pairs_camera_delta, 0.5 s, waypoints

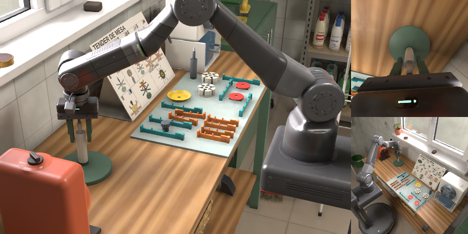R -275 59 1422, -1 87 49, -100 3 -7, 38. Base. Camera 859, 1 -87 -49

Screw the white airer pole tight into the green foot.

position x=+1 y=+0 z=+0 rotation rx=+0.5 ry=-51.5 rz=-28.4 | base forward=+0 left=+0 turn_left=+0.0
